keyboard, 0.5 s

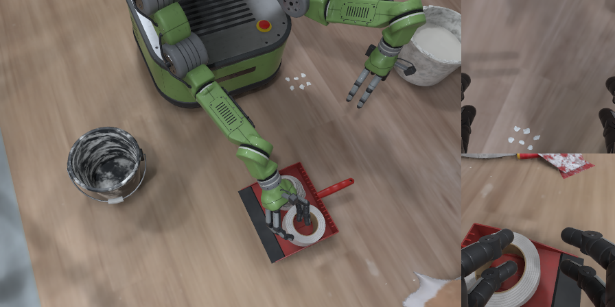R 241 976 222, 50 62 -60, -77 0 -64, 45, tips 18 -31 147, 18 30 146, -18 30 146, -18 -30 146. L 477 898 634, 1 99 -14, -66 -10 -75, 126, tips 18 74 147, 18 -74 147, -18 -74 147, -18 74 147. Camera 1101, 6 91 41, 100 -7 0

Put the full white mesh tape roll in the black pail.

R> d18 f50 s9
